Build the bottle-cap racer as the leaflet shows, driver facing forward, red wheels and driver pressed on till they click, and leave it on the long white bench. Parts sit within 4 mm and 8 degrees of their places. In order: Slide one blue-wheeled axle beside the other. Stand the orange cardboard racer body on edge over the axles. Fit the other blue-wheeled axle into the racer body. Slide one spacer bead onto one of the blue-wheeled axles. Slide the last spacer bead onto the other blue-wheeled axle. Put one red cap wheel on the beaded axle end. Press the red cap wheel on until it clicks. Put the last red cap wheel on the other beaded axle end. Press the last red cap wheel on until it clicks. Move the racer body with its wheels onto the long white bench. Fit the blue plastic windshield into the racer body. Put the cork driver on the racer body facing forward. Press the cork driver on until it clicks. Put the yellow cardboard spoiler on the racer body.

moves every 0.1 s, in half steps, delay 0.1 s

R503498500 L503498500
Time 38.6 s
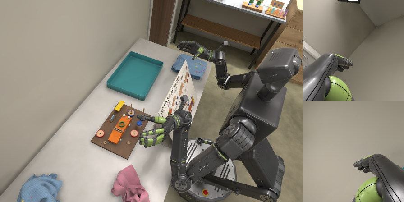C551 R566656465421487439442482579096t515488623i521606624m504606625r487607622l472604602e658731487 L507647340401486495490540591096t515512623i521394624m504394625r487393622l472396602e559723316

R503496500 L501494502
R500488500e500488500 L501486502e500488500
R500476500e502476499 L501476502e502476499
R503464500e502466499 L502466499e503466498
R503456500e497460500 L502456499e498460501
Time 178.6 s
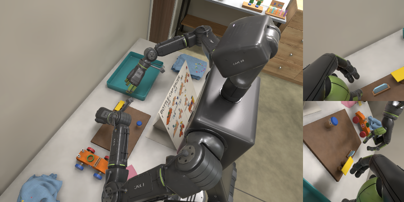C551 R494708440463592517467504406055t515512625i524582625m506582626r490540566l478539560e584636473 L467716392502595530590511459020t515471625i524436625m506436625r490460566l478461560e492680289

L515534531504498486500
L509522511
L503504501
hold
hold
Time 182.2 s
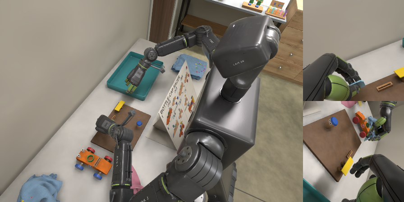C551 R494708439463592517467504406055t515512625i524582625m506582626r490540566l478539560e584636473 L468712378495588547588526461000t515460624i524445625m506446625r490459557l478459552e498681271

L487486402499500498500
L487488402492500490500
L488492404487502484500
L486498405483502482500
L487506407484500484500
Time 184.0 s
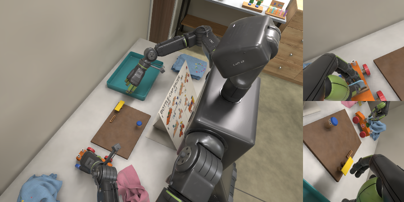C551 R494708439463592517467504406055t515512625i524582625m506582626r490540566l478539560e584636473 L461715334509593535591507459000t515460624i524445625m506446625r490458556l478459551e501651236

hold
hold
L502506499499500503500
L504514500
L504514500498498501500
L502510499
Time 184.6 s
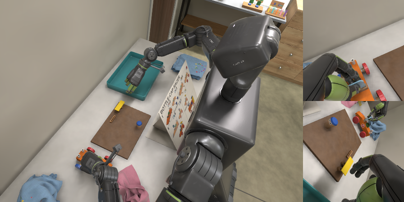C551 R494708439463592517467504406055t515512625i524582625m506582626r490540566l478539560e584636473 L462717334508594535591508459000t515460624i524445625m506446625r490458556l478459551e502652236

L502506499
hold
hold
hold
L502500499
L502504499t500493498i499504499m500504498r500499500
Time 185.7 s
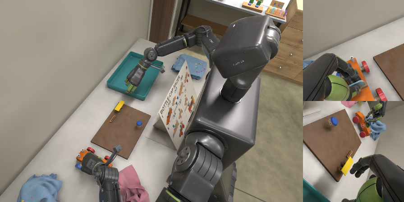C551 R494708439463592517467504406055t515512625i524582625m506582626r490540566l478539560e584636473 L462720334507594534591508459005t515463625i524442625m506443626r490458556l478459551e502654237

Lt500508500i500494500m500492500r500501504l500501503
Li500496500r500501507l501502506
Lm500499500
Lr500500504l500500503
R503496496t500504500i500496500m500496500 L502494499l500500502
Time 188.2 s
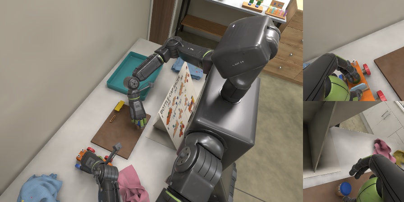C551 R508720390500600501539501408045t515517624i524577625m506577625r490540566l478539560e547646458 L462715334507594534591508459020t515471625i524436625m506436626r490460566l478461559e501651236

hold
hold
R502498504
hold
R502498504
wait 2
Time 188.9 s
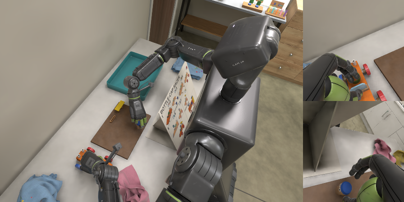C551 R508720391500600501538501408045t515517624i524577625m506577625r490540566l478539560e547646458 L462715334507594534591508459020t515471625i524436625m506436626r490460566l478461559e501651236

hold
R502518499
R502534499500502500500
R502534499
R503524501
R503512501
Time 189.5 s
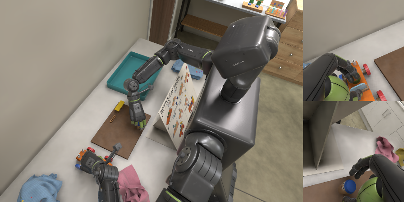C551 R508725390501600501538501407045t515517624i524577625m506577625r490540567l478539560e547649457 L462715334507594534591508459020t515471625i524436625m506436626r490460566l478461559e501651236

hold
hold
Rt500505500i500495500m500495500
hold
Ri500495500m500495500
Rt500504500i500495500m500495500
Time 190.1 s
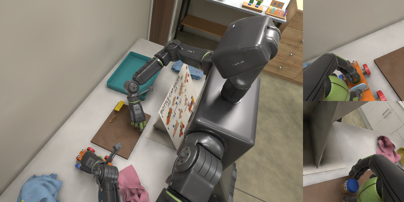C551 R508727390500600501538501407039t515520624i524573625m506574625r490540566l478539560e547650456 L462715334507594534591508459020t515471625i524436625m506436626r490460566l478461559e501651236

Ri500495500m500495500
Rt500503500i500495500m500495500
Rt500503500i500495500m500495500
Rt500504500i500495500m500495500
Rt500504500i500495500m500495500
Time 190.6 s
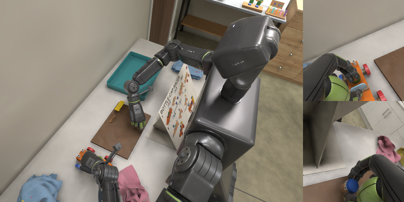C551 R508727390500600501538501407027t515524624i524566625m506566625r490540566l478539560e547650456 L462715334507594534591508459020t515471625i524436625m506436626r490460566l478461559e501651236

Rt500501500i500499500m500499500
Rt501512497i499495498m500495498r500500498l501500498
Rt502522493i498490496m499491495r500500497l501500497
Rt503529490i498487495m499487494
R503492501t502527491r500500497l501500497
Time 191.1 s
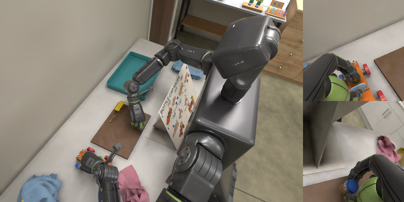C551 R508727390500600501538501407022t516526624i524564625m506564625r490540564l479539558e547650456 L462715334507594534591508459020t515471625i524436625m506436626r490460566l478461559e501651236

R503484501t502527491i498486496m500487495r500500497
R500476500l500500498
R502474499r500500497l500500498
R503482501
Ri498486495r500500497l500501498
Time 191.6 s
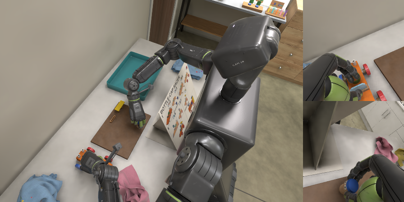C551 R508723390500600501538501407022t515527624i524563626m507564625r491540560l479539555e547648457 L462715334507594534591508459020t515471625i524436625m506436626r490460566l478461559e501651236

hold
R503498501
R502494499r499501499l500501498 L500496500499502503500
R496478493497508504500e501486506 L494482489497504511500
R488460486496516509500e504478511 L487470480492506518500
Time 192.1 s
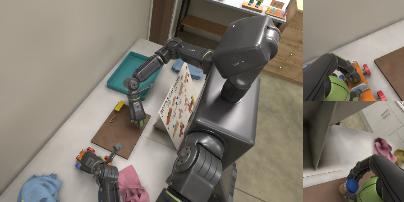C551 R507720390499600500535500406022t515527624i524563625m507564625r490540558l479541552e547647458 L461714333505594533590510458020t515471625i524436625m506436626r490460566l478461559e502650235

R479458478494522515500r500501499l500501499 L483466473488508525500
R475466471491526521500 L480466468489508529500
R472472470487526523500 L478468464488508532500
R470476466487526523500r500502499 L474470462485510531500
R467478465485526522500 L471468459483510528500
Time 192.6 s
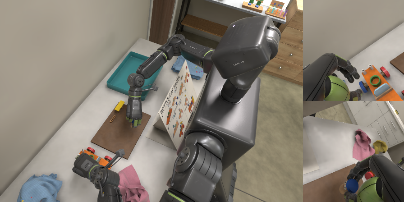C551 R500712383483598495516498401022t515527624i524563625m507564625r490541557l478542551e550645461 L454706324484596524582527450020t515471625i524436625m506436626r490460566l478461559e504644231

R466480464484524520500 L466468455482510526500
R462482459485526518500e492506493 L464468451479510523500
R456482453484528516500 L463468450477512520500
R450484450484530509500 L466474455478512519500
R446484448485532501500 L474482466483510514500
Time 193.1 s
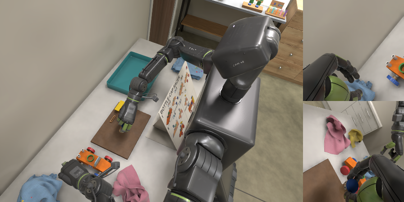C551 R487707371465593488492484402022t515527624i524563625m507564625r490543556l478542551e549647459 L443698311464593509570533436020t515471625i524436625m506436626r490460566l478461559e507632227

R445486446489532492500 L488490482490506508500
R446488448491530484500 L497494495
R449492453496528480500
R453494455498526476500
R454494457500526475500
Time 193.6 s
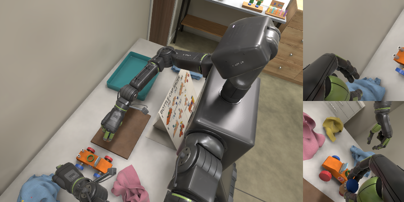C551 R471705356476597490460481410022t515527624i524563625m507564625r490543556l478542551e535654443 L440697307460591505565532432020t515471625i524436625m506436626r490460566l478461559e508629226

R455496459502524474500
R456498458504524475500
R456500458504524475500
R453506455504526477500
R452514454504526482500
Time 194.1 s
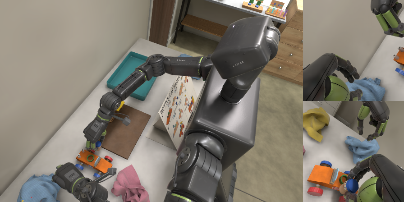C551 R458706344499600496437496422022t515527624i524563625m507564625r490543556l478542551e522652424 L440697307460591505565532432020t515471625i524436625m506436626r490460566l478461559e508629226

R463524461502518492500
R475528475
R491520491501502502500
R500506500
hold
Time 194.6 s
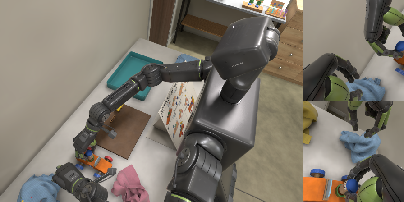C551 R452712338504600497431500428022t515527624i524563625m507564625r490543556l478542551e519654412 L440697307460591505565532432020t515471625i524436625m506436626r490460566l478461559e508629226

hold
R502502499503492501500
R503506496504486503500
R504502498504490503500
hold
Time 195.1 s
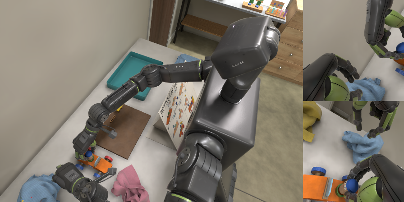C551 R452713338502600499435501424022t515527624i524563625m507564625r490543556l478542551e518654411 L440697307460591505565532432020t515471625i524436625m506436626r490460566l478461559e508629226

hold
hold
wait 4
R504502500
R504506500
R504508500
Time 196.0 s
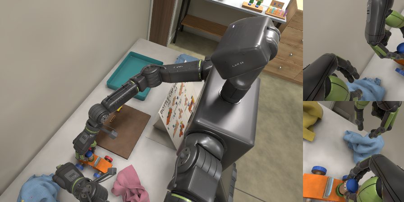C551 R452713338502600500435501424022t515527624i524563625m507564625r490543556l478542551e518654411 L440697307460591505565532432020t515471625i524436625m506436626r490460566l478461559e508629226

R503506501e497496495
R503504501
hold
hold
hold
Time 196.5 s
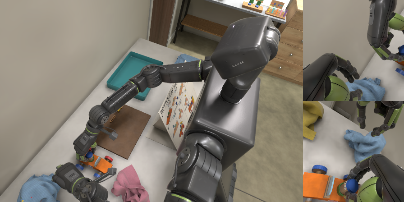C551 R452715338502600500436501424022t515527624i524563625m507564625r490543556l478542551e518654410 L440697307460591505565532432020t515471625i524436625m506436626r490460566l478461559e508629226

hold
hold
hold
R504502503
R504506503t501521493i498489496m499490496
R503506501t500507498i499496499m500497499
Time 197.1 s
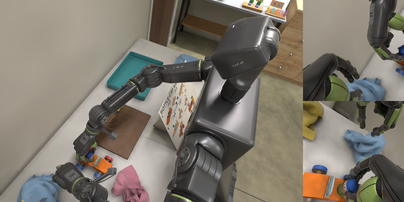C551 R452716338502600500436501424022t515527624i524563625m507564625r490543556l478542551e519654410 L440697307460591505565532432020t515471625i524436625m506436626r490460566l478461559e508629226

Rt500499500i500501500m500501500
Rt500497500i500503500m500503500
Rt500496500i500505500m500505500
Rt500491500i500512500m500511500r500498504l500498504
Rt500494500i500510500m500509500r500499504l500499503
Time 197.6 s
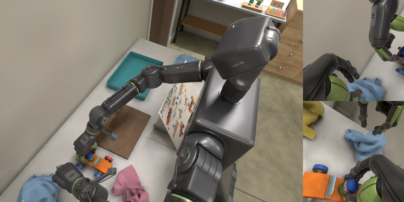C551 R452716338502600500436501424030t515522624i524567625m506568625r490543556l478542551e519655410 L440697307460591505565532432020t515471625i524436625m506436626r490460566l478461559e508629226

Rt500497500i500506500r500498507l501498506
Rm500501500
Rr500500503l500500503
R503494501r500500502l500500502
R504484503r500500502l500500502
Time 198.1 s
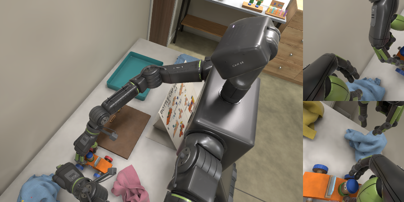C551 R452716338502600500436501424043t515518624i524576626m506576625r490541563l479539557e519655410 L440697307460591505565532432020t515471625i524436625m506436626r490460566l478461559e508629226

R504474503
R504470503r500500502
R503472501r500500501
R503482501
hold
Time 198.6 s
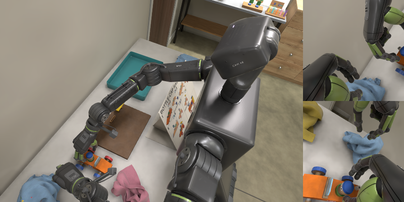C551 R452711338502600500435501424043t515518624i524576626m506575625r490540566l479539559e518652412 L440697307460591505565532432020t515471625i524436625m506436626r490460566l478461559e508629226

hold
Rt500506500i500494500m500494500
Rt500512500i500488500m500488500
Ri500487500m500488500
Rt500510500i500494500m500495500
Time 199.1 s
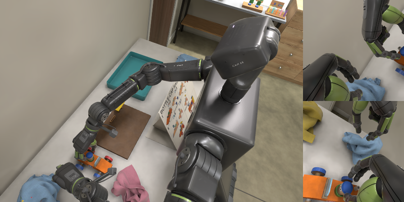C551 R452710338502600500435501424027t515525624i524567626m506567626r490540566l479539559e518652412 L440697307460591505565532432020t515471625i524436625m506436626r490460566l478461559e508629226

Rt500503500i500495500m500495500
Rt500503500
Rt500501499i499497499m500498499
Rt501510497i499494498m500495498r500500498l500500499
R503500501t500502499i499498499m500498499r499500500l501500500
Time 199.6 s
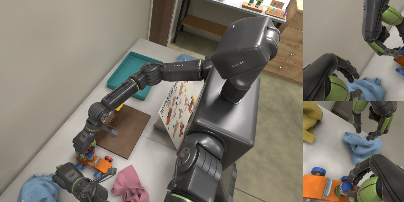C551 R452710338502600500435501424011t515534623i523559625m506560625r490540566l479539559e518652412 L440697307460591505565532432020t515471625i524436625m506436626r490460566l478461559e508629226

R503506501t501508498i499496499m500495499r500500498l500500499
R503514501t501513496i499494498m499493497r500500497l500500497
R503520501t501514495i499493498l501500497
R505526504t499493503i501505502m500504502r500500502l500500502
R505526504t499491503i501508502m501506503r500500502l500499502
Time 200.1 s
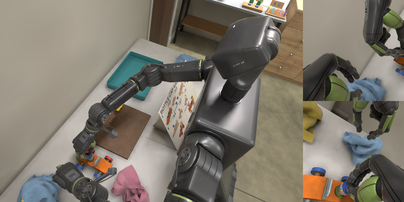C551 R452711337501600499435500424000t516541622i522554623m506554622r490540563l479539557e518653411 L441696307460591505565532432020t515471625i524436625m506436626r490460566l478461559e508629226

R505524504t499489504i502509503m501507503r500500502l500500502
R504516503t499488504i501504501m501507503r500500501l500500501
R505506504t499487504i501500500m500507503
R505498504t499488503i500499500m500502501r500500501
R505486504m500499500
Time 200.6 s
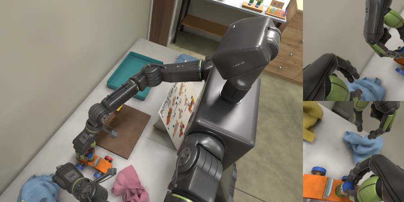C551 R452712338503600500436502424018t515528626i524561626m506562626r490540566l478539559e518653411 L440697307460592505566532432020t515471625i524436625m506436626r490460566l478461559e508629226

R504484503t500499500i499499500
Rt501501498i499504499m500503499
Rt501492498i500514499m500514499
R503498501i500514500
R503498501
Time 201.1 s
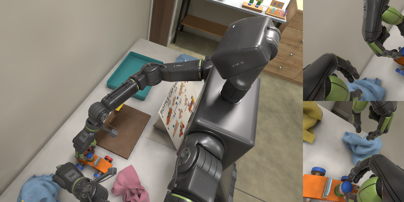C551 R452710338502600500435501424031t515524625i524569625m507569625r490540566l478539559e518652412 L440697307460591505565532432020t515471625i524436625m506436626r490460566l478461559e508629226

hold
hold
R503500501
R503510501
R503522501
R503526501
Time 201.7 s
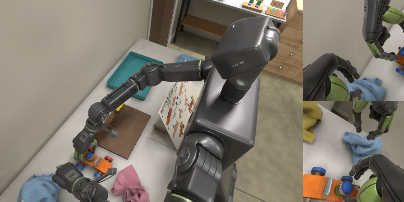C551 R452711338502600500435501424042t515518624i524575625m507575625r490540566l478539559e518653411 L440697307460591505565532432020t515471625i524436625m506436626r490460566l478461559e508629226

R503524501
R504512500
R504502500
R503498501
Rt500506500i500495500m500496500
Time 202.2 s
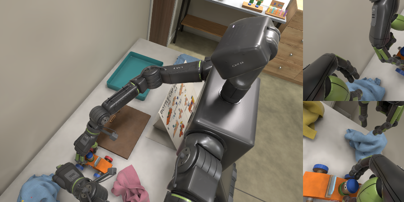C551 R452716338502600500436501424042t515518624i524575625m507575625r490540566l478539559e519655410 L440697307460591505565532432020t515471625i524436625m506436626r490460566l478461559e508629226

hold
Ri500495500m500496500
Rt500504500i500495500m500496500
Rt500503500i500495500m500496500
Rt500503500i500495500m500496500
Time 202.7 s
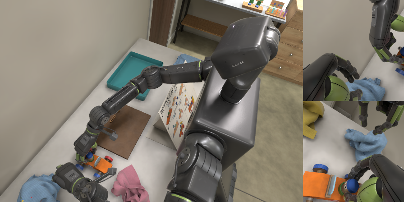C551 R452717338502600500436501424028t515525624i524567626m507569625r490540566l478539559e519655410 L440697307460591505565532432020t515471625i524436625m506436626r490460566l478461559e508629226

Rt500504500i500494500m500496500
Rt500499500i500499500m500496500
Rt500501500i500498499m499500500
Rt501512497i499494498m499496498r500500499l501500499
Rt502524493i498489497m499492497r500500497l501500497
Rt503530489i498485495m500488495
